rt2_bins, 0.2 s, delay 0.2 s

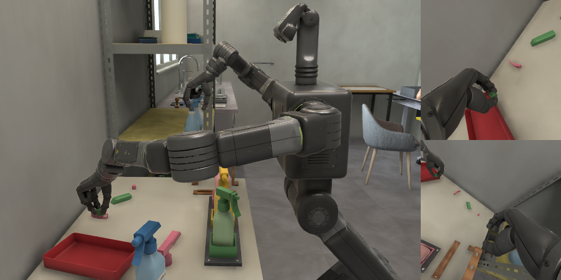R 342 -258 342, 0 0 -100, 100 0 0, 31, tips 15 24 124, 23 70 125, 6 69 125, -10 40 66, -21 39 60. L 610 110 97, 0 0 -100, -90 43 0, 7, tips 16 -33 124, 23 -55 125, 6 -56 125, -10 -43 56, -22 -42 51. Base. Camera 260 1038 564, 2 -96 -26, -100 -3 0

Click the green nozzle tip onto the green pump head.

0 129 126 127 128 128 128 173 128 128 128 128 128 128 128 128 128 128 128 128 128 128 128 129 127 128 128 128 128 255 128 128 128 128 128 128 128 128 128 128 128 128 128 128 128 126 134 128
